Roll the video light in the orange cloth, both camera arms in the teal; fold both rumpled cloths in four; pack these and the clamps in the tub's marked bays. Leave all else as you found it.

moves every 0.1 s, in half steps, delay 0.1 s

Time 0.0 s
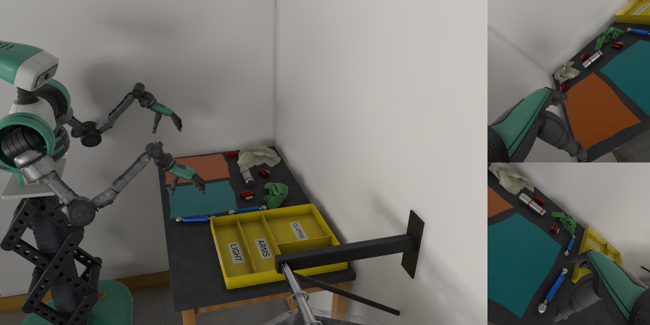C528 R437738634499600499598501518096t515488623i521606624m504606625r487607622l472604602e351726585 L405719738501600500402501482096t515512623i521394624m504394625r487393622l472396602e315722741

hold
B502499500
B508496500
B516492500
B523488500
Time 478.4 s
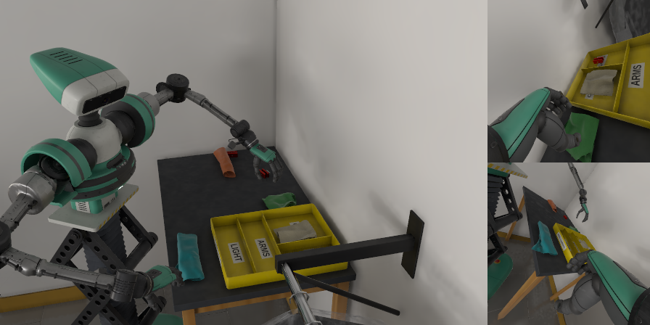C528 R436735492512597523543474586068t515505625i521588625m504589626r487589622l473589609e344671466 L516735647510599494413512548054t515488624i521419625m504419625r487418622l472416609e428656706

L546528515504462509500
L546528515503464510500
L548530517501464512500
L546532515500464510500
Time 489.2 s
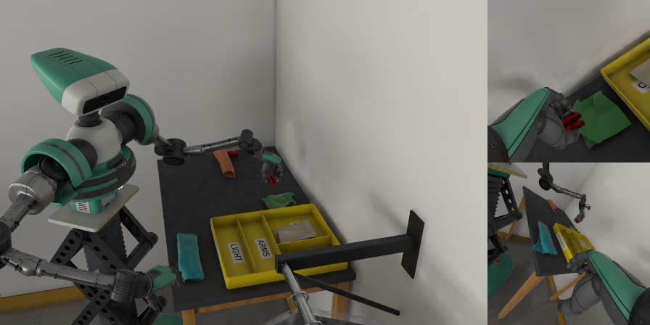C528 R436735492512597523543474586068t515505625i521588625m504589626r487589622l473589609e344671466 L523743659503600500404503473036t515479624i521428626m504427625r487433622l473431609e422719681

L510496403500514500500
L512496403499512498500
L512498403499512498500
L511498402498512501500
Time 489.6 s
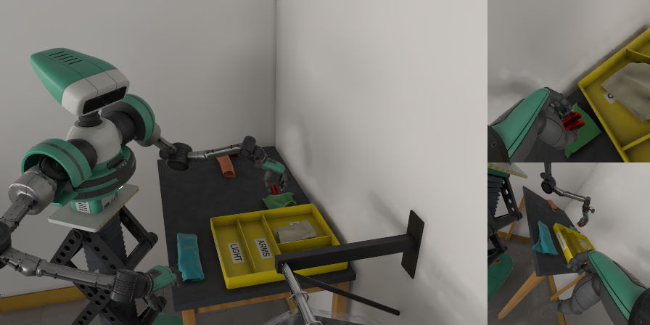C528 R436735492512597523543474586068t515505625i521588625m504589626r487589622l473589609e344671466 L525743639504600501402504482036t515479624i521428626m504427625r487433622l473431609e428721673

L511496402500512500500
L512498403500512500500
L512498403500512500500
L512498403498512501500
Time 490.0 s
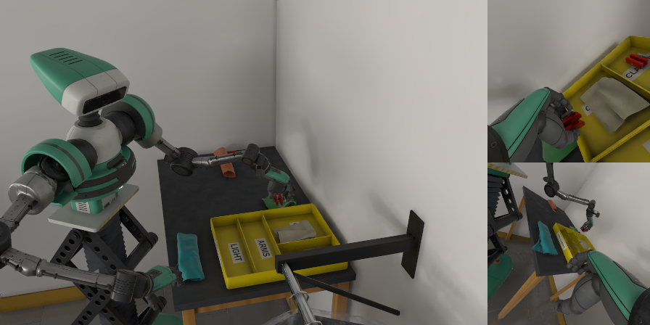C528 R436735492512597523543474586068t515505625i521588625m504589626r487589622l473589609e344671466 L528742619503600500400503491036t515479624i521428626m504427625r487433622l473431609e434721662

L512500403499512498500
L512502403499512498500
L514502402500510500500
L514504399500510500500
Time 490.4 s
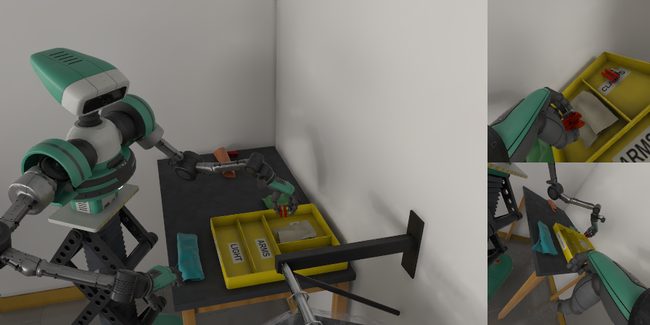C528 R436735492512597523543474586068t515505625i521588625m504589626r487589622l473589609e344671466 L530743600503600500400503499036t515479624i521428626m504427625r487433622l473431609e440719650

L513508398500510500500e526472438
L514512399498510501500e533460450
L515514404497510500500e536452458
L516518411499510498500e528456451
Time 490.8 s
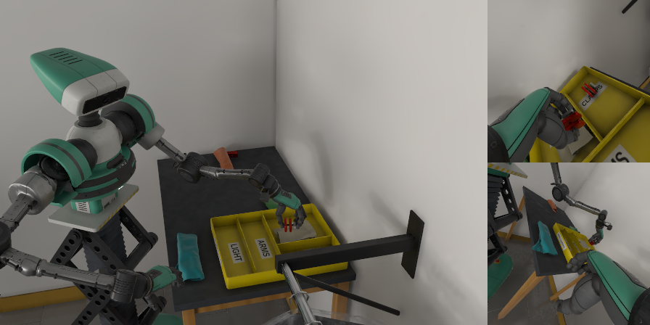C528 R436735492512597523543474586068t515505625i521588625m504589626r487589622l473589609e344671466 L533744579502600500400502506036t515479624i521428626m504427625r487433622l473431609e446713637

L514522422500510500500
L512528433498508501500
L509534448498506501500
L505538464500504500500
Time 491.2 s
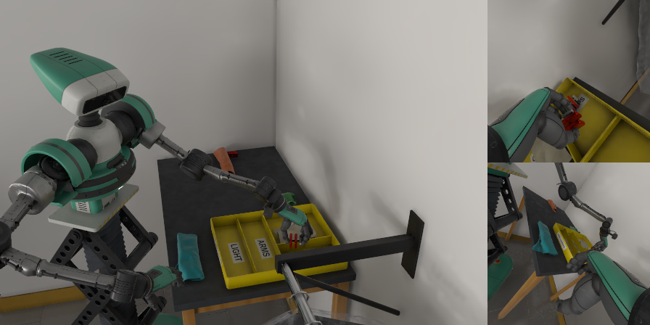C528 R436735492512597523543474586068t515505625i521588625m504589626r487589622l473589609e344671466 L536749562502600500401502513036t515479624i521428626m504427625r487433622l473431609e450705626

L504530479
L501516492
hold
hold
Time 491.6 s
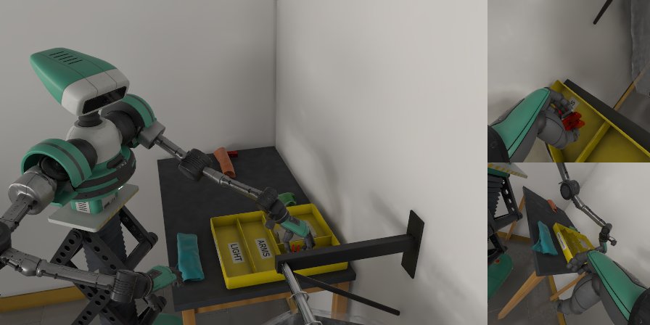C528 R436735492512597523543474586068t515505625i521588625m504589626r487589622l473589609e344671466 L537755557501600500401501515036t515479624i521428626m504427625r487433622l473431609e450702619

Lt499487497
L500500500
L503506498
L504512495
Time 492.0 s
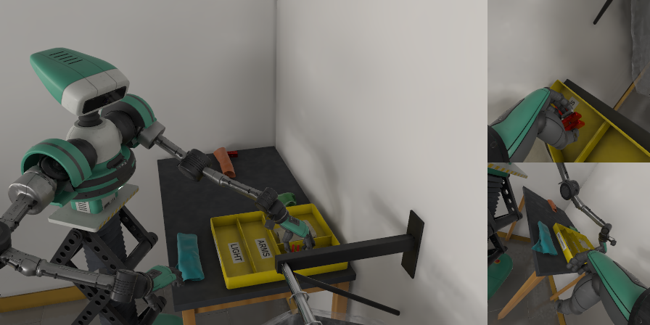C528 R436735492512597523543474586068t515505625i521588625m504589626r487589622l473589609e344671466 L537755557502600500401502514036t514479624i521428626m504427625r487433622l473431609e449702619

L504520492
L504524492t501487498i500508498m501506498
L502528493
L500526497e503484488
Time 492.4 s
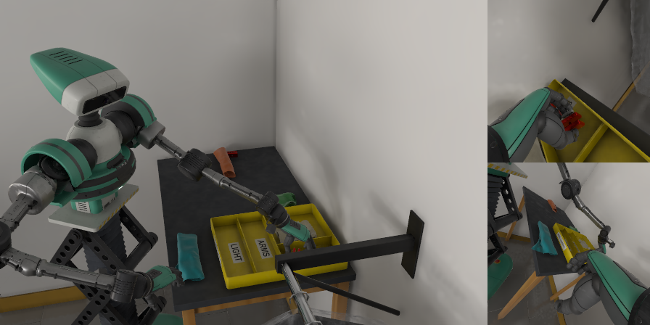C528 R436735492512597523543474586068t515505625i521588625m504589626r487589622l473589609e344671466 L538759556502600500401502514036t514479624i521428625m504427625r487433622l473431609e449700616

L500522500e505486494
L501514502t502485498i500507499m500505499e504490495
L500508500
hold
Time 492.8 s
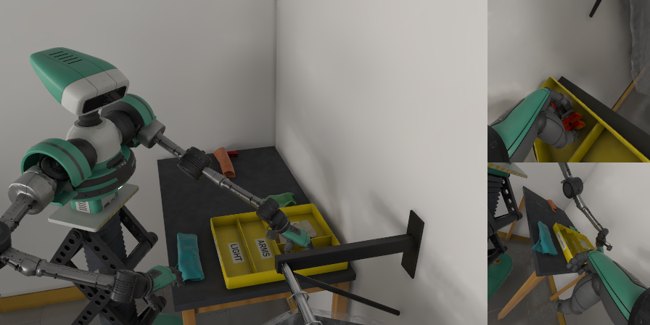C528 R436735492512597523543474586068t515505625i521588625m504589626r487589622l473589609e344671466 L538764555502600500401502515036t514479624i521429625m504428625r487433622l473431609e450697614

hold
hold
L498502501
L498506501
L498508501
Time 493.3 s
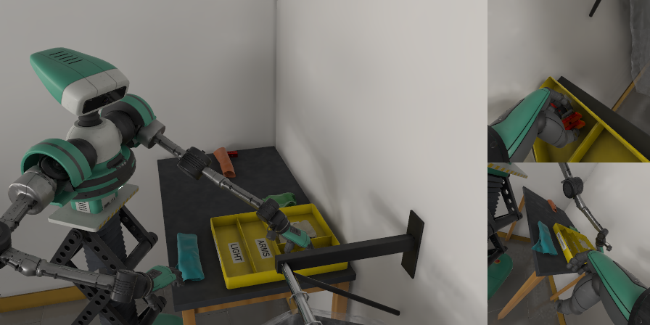C528 R436735492512596523543474586068t515505625i521588625m504589626r487589622l473589609e344671466 L538764555502600499401502515036t515479625i521428626m504427626r487433622l473431609e450697613

L500508500
L500508500
L500510500
L500498500
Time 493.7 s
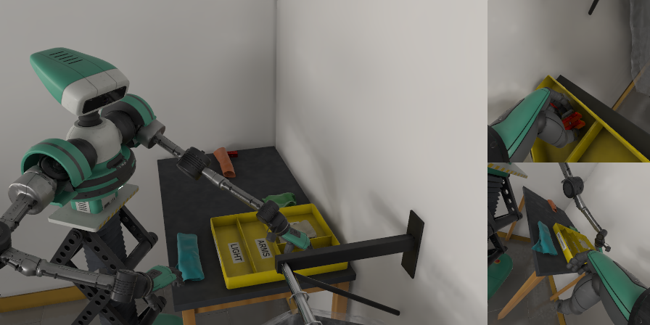C528 R436735492512597523543474586068t515505625i521588625m504589626r487589622l473589609e344671466 L538766555502600499401502515036t515479625i521428626m504427625r487433622l473431609e449696612

Lt502486497
L500500500
hold
hold
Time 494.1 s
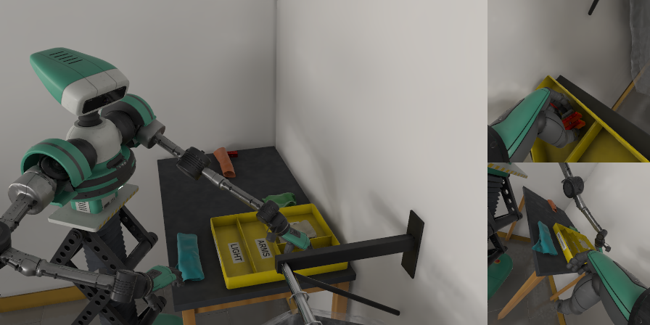C528 R436735492512597523543474586068t515505625i521588625m504589626r487589622l473589609e344671466 L538766555502600499401502515036t515479625i521428626m504427625r487433622l473431609e449696612

hold
Lt501487497
Lt501494499i500504499m500503499
Lt500501500i500499500m500499500
Lr500499500l500499500
Lt500501500i500498500m500498500r500498500l500498500
Lt500502500i500498500m500498500r500497500l500497500
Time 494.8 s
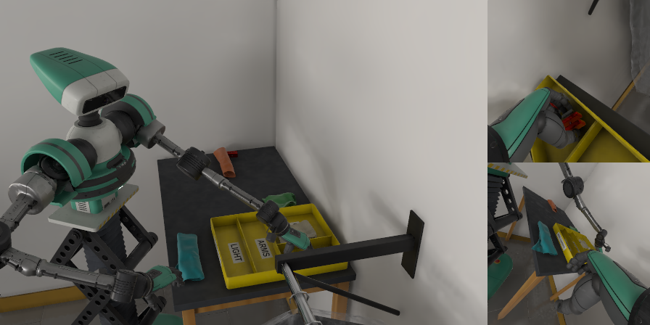C528 R436735492512596523543474586068t515505625i521588625m504589626r487589622l473589609e344671466 L538766555502600500401502515039t515481625i521426626m504426626r487433622l473431609e449696612

Lt500503500i500497500m500497500r500496500l500496500
Lt500506500i500495500m500495500r500489500l500489500
Lt500504500
Li500498500m500498500
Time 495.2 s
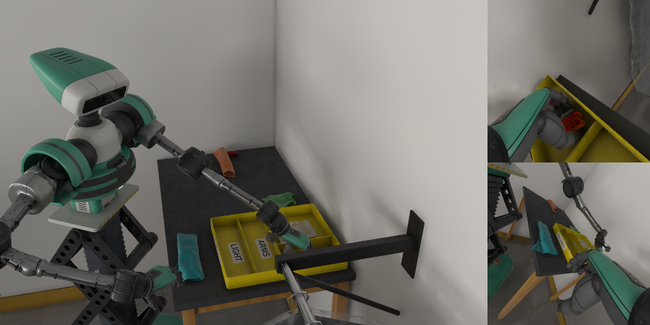C528 R436735492512596523543474586068t515505625i521588625m504589626r487589622l473589609e344671466 L538766555502600500401502515048t515485625i521422626m504421626r487424622l473422610e449697612

hold
hold
L501484502
L501466502e509504526
L501452502500502500500e514502532
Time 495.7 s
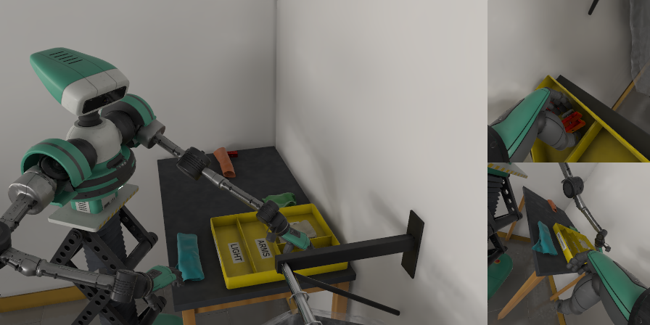C528 R436735492512596523543474586068t515505625i521588625m504589626r487589622l473589609e344671466 L538765555502600500401502515050t515486625i521421626m504420626r487420622l473418610e449697613

L500446500e512500529
L498446507500500500500
L494448515
L490452530501498502500
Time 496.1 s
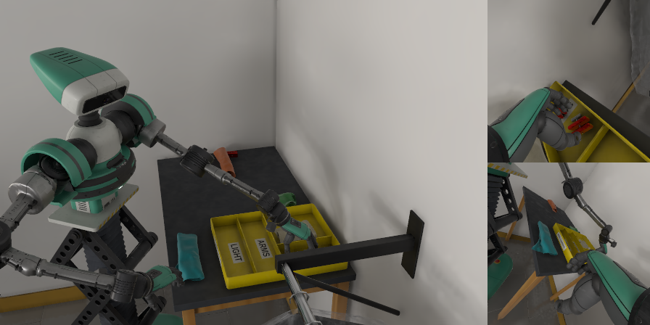C528 R436735492512596523543474586068t515505625i521588625m504589626r487589622l473589609e344671466 L538755555502600500401502515050t515486625i521421626m504420626r487420622l473418610e452698619

L489454538500498500500
L490466540500498500500
L493478530
L495490516
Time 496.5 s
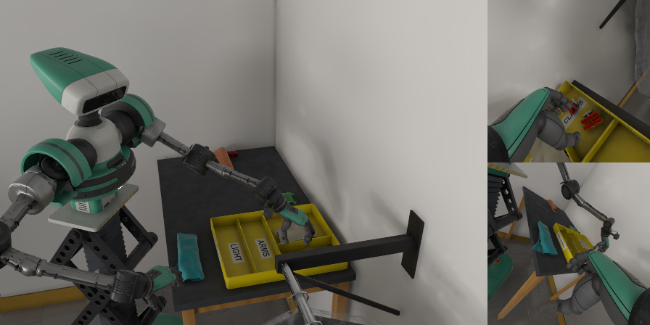C528 R436735492512596523543474586068t515505625i521588625m504589626r487589622l473589609e344671466 L536746562502600500401502514050t515486625i521421626m504420626r487420622l473418610e453701630

hold
hold
hold
hold
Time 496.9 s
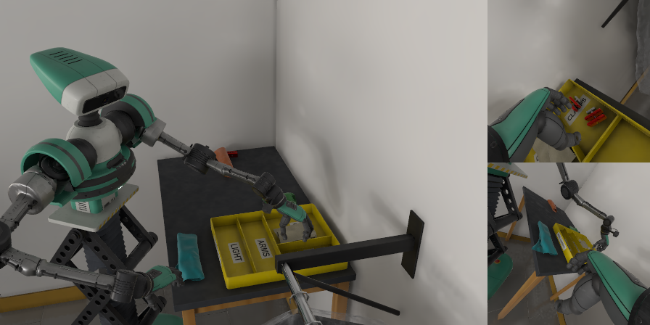C528 R436735492512596523543474586068t515505625i521588625m504589626r487589622l473589609e344671466 L535745564502600500401502514050t515486625i521421626m504420626r487420622l473418610e453702632

L500494523500498500500t500502500i500498500m500498500r500498500l500498500
L502490549500494503500
L502488576500492503500
L502486589500492503500
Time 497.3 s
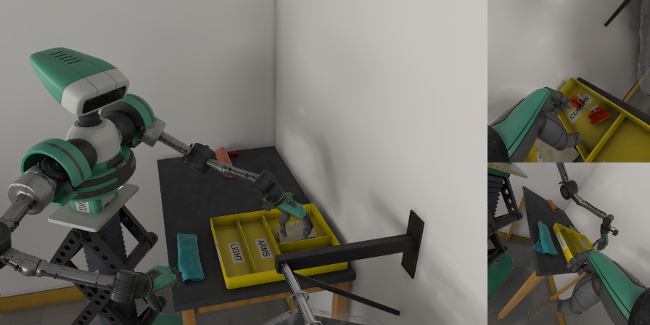C528 R436735492512596523543474586068t515505625i521588625m504589626r487589622l473589609e344671466 L535744569501600500401501512053t515487625i521419626m504419626r487419622l473417609e453703635

L503488598500492503500e496506575
L503490598500490503500
L503492598500490503500
L504494595501490504500
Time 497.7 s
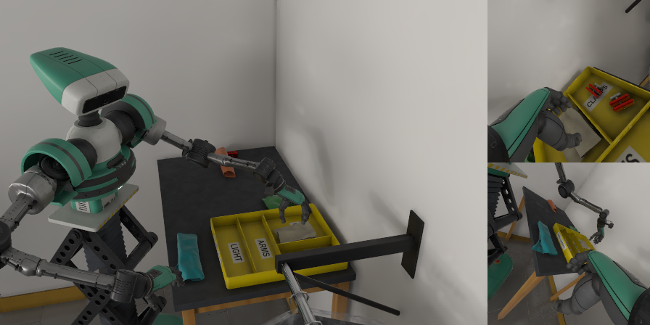C528 R436735492512596523543474586068t515505625i521588625m504589626r487589622l473589609e344671466 L536742587500600500400500506054t515488625i521419626m504418626r487419622l473416609e452705650

L505498596501492504500
L505500596501492504500
L504502599501492504500
L506504601501492504500
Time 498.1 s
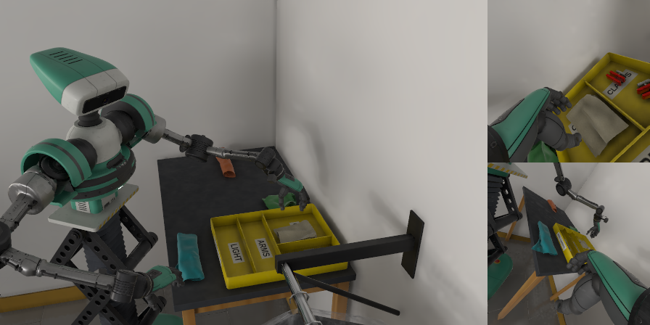C528 R436735492512596523543474586068t515505625i521588625m504589626r487589622l473589609e344671466 L537741607497600500400497500054t515488625i521419626m504418626r487419622l473416609e449705662

L507508602499492506500e484488555
L507512600499492506500e484486552
L508512597501492504500
L507516592501492504500
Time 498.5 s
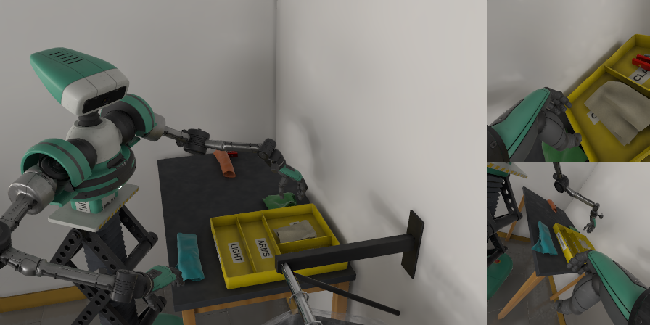C528 R436735492512596523543474586068t515505625i521588625m504589626r487589622l473589609e344671466 L538743627494600499400494494054t515488625i521419626m504418626r487419622l473416609e446703673

L506518588500492503500
L506526581500492503500
L504540572500492503500
L504550559500494503500
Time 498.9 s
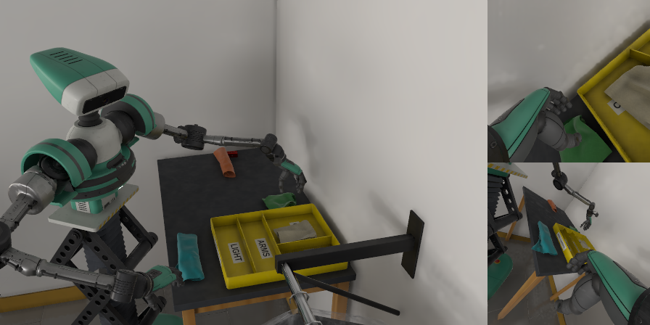C528 R436735492512596523543474586068t515505625i521588625m504589626r487589622l473589609e344671466 L539746643492600499401491489054t515488625i521419626m504418626r487419622l473416609e443702680

L504548545500496503500
L502538533
L500522517
L500508507
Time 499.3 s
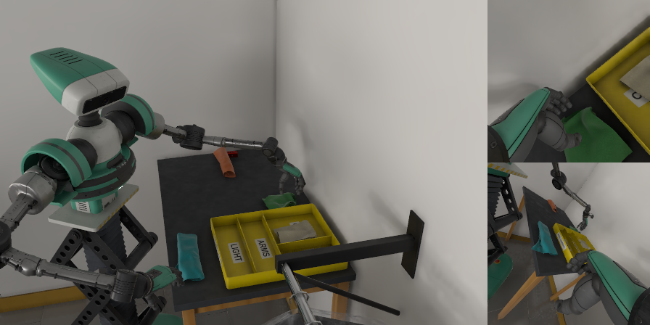C528 R436735492512597523543474586068t515505625i521588625m504589626r487589622l473589609e344671466 L540756655489599498402489486054t515488625i521419626m504418626r487419622l473416609e441703681

hold
hold
hold
L508508501
L516518501500498500500
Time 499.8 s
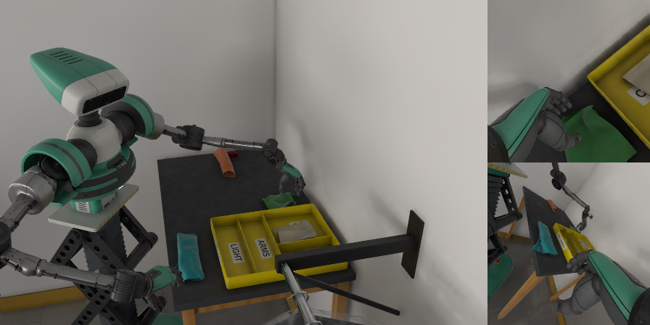C528 R436735492512597523543474586068t515505625i521588625m504589626r487589622l473589609e344671466 L540757656489599498402489486054t515488625i521419626m504418626r487419622l473416609e441703681

L513524500
L504526499
L500528500502500499500
L500530500
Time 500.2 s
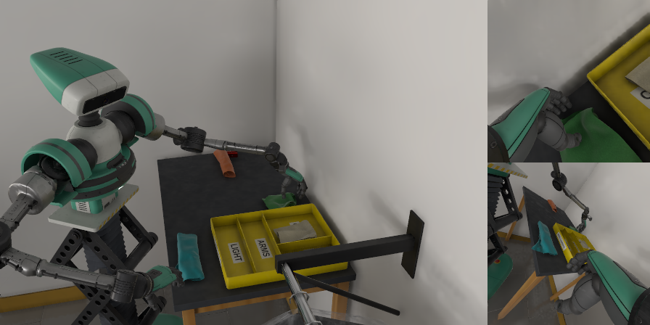C528 R436735492512597523543474586068t515505625i521588625m504589626r487589622l473589609e344671466 L543762656489599498402489485054t515488625i521419626m504418626r487419622l473416609e442704678

L500520500
hold
hold
hold
hold
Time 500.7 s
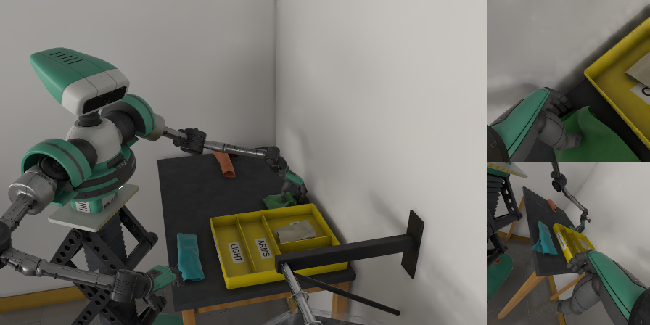C528 R436735492512597523543474586068t515505625i521588625m504589626r487589622l473589609e344671466 L543766656490599499402490485054t515488625i521419626m504418626r487419622l473416609e442705677

L498502501
L500504500
L500504500
L499504498
hold
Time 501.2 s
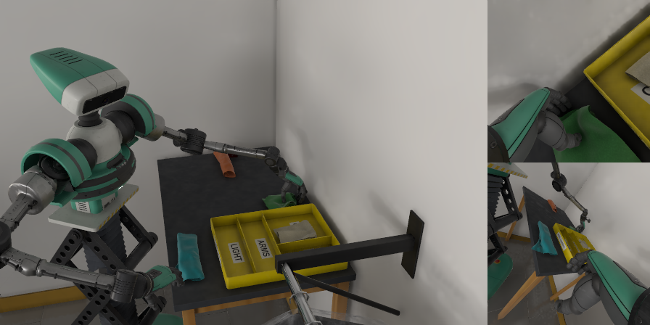C528 R436735492512597523543474586068t515505625i521588625m504589626r487589622l473589609e344671466 L543766656490599499402490485054t515488625i521419626m504418626r487419622l473416609e442705677

L500504500
hold
L500502500
hold
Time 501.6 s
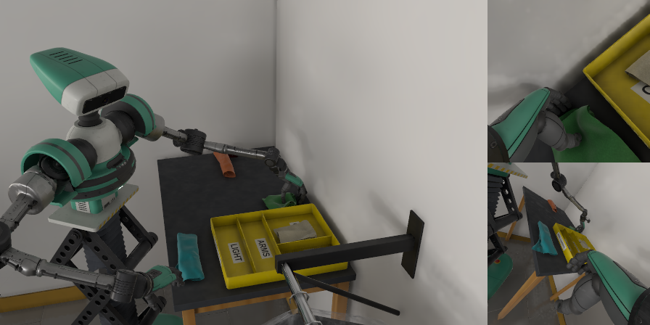C528 R436735492512597523543474586068t515505625i521588625m504589626r487589622l473589609e344671466 L543767656490599499402490485054t515488625i521419626m504418626r487419622l473416609e442705676

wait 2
L500502500499500498500
L498504501501500494500
L497504500502500493500
L497504500
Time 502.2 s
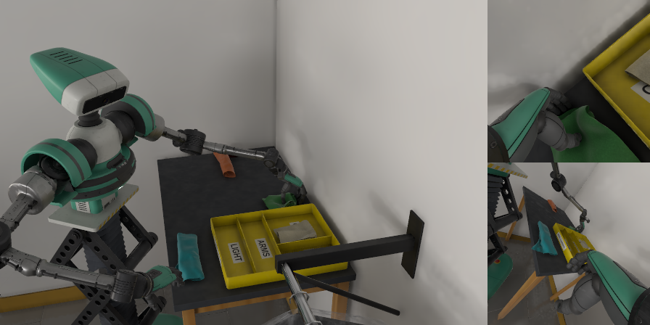C528 R436735492512596523543474586068t515505625i521588625m504589626r487589622l473589609e344671466 L542768656492600499402492485054t515488625i521419626m504418626r487419622l473416609e442706677

L500504500
L500506500
hold
hold
Lt500495500i500505500m500505500r500505500l500504500
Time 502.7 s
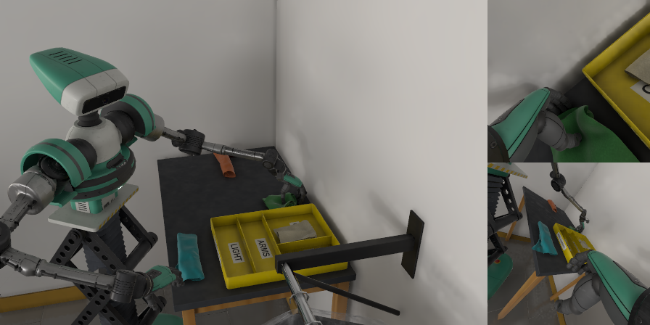C528 R435735492512596523543474586068t515505625i521588625m504589626r487589622l473589609e344671466 L542768656494600499401494485054t515488625i521419625m504419625r487419622l473416609e441706677

L498506501500500500500
Lt500495500i500505500m500505500r500505500l500504500
L497504502500500500500t500496500i500505500m500505500r500505500l500504500
L497504500500500500500t500496500i500505500m500505500r500505500
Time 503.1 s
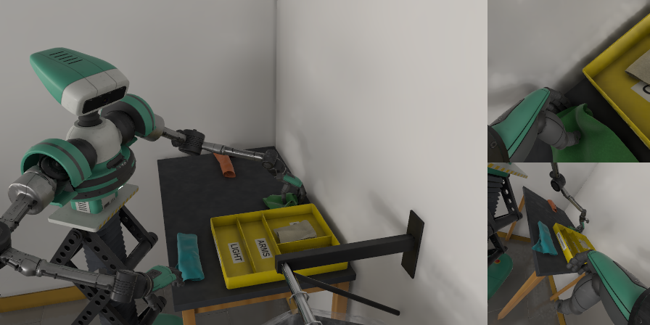C528 R435735492512596523543474586068t515505625i521588625m504589626r487589622l473589609e344671466 L543768656495600499401495485045t515483625i521422626m504424625r487424622l473421609e441707678

Lt500496500i500506500m500505500r500505500l500504500
L498506501t500495500i500506500m500505500r500505500l500504500
Lt500495500i500506500m500505500r500505500l500504500
L498504501t500495500i500506500m500505500r500505500l500504500
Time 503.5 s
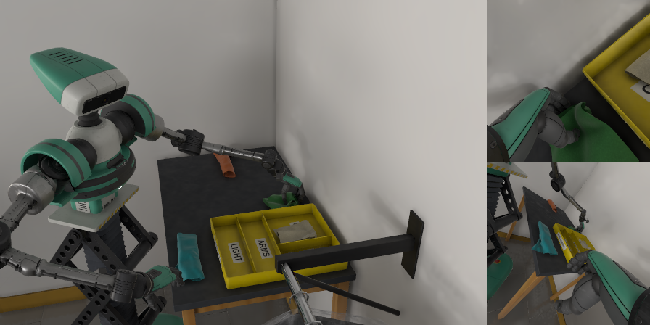C528 R435735492512596523543474586068t515505625i521588625m504589626r487589622l473589609e344671466 L542768656495600499401495485035t515479625i521428626m504431625r487430622l473426609e440707678

Lt500494500i500506500m500505500r500506500l500504500
L500506500t500494500i500506500m500505500r500506500l500504500
Lt500493500i500507500m500505500r500506500l500505500
Lt500493500i500507500m500505500r500506500l500505500
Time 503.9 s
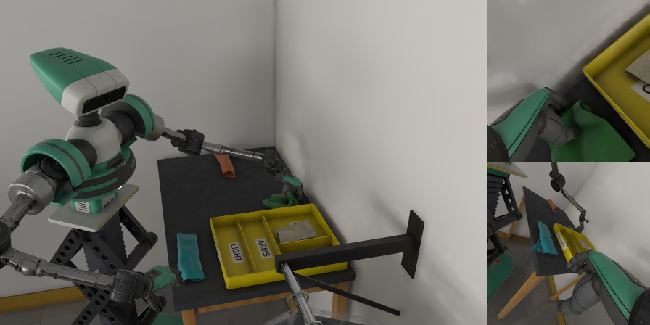C528 R435735492512596523543474586068t515505625i521588625m504589626r487589622l473589609e344671466 L542768656495600499401495485023t515475625i521435626m504437626r487437622l473431609e440707678

L498506501t500492499i500507499m500506499r500506500l500505500
Lt500491499i500507500m500506500r500506500l500506500
Lt500491499i500506500m500505500r500506499l500506500
Lt501497499i500506499m500505500r500506499l500506500
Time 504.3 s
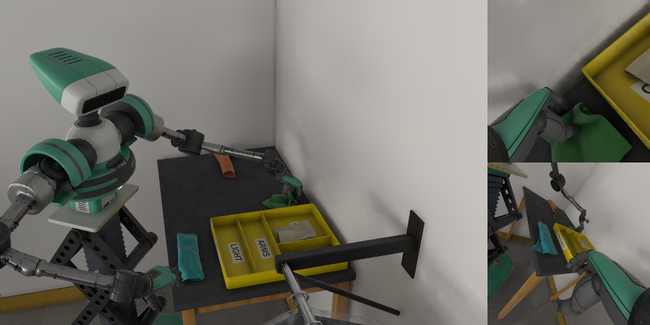C528 R435735492512596523543474586068t515505625i521588625m504589626r487589622l473589609e344671466 L542768656495600499401495485011t514469625i521443626m504444626r487444622l473438610e440707678

L500504503i500508499m500506500r500506500l500506500
Lm500506500r500505500l500506500
Li499507498m500506499r500505500l500506500
Lt501493499i499504499m500502499l500507500
